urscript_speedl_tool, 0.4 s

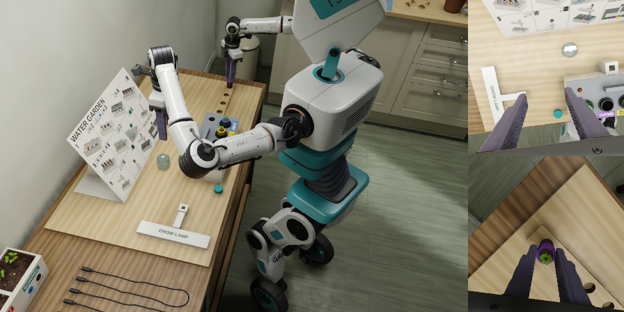R 47 1070 1564, 0 100 0, 42 0 -91, 29. L -160 857 952, 0 100 0, 21 0 98, 60. Base. Camera 1148, 4 71 70, 100 -6 0

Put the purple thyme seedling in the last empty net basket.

speedl(in_tool([0.069, 0.061, -0.116, 0.00, 0.00, 0.00]), a=5) # right
rq_move(201) # right
speedl(in_tool([0.000, 0.000, 0.000, 0.00, 0.00, 0.00]), a=5) # left
rq_move(135) # left
set_base([0.000, 0.000, 0.000])
